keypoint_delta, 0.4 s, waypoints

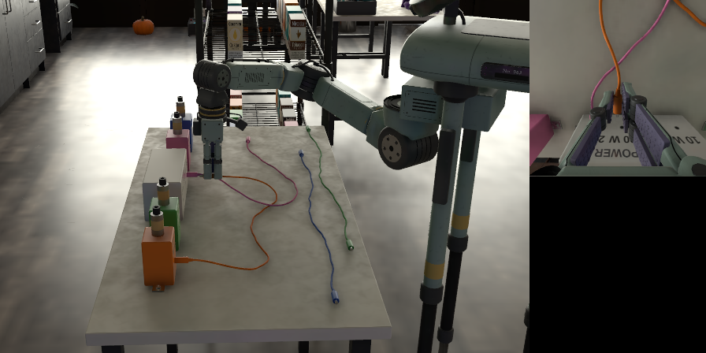R -128 725 1694, -2 100 1, 4 1 -100, 11. Base. Camera 793, 0 40 92, 100 0 0

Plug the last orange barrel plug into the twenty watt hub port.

R484516492501499488500499511 B500500500
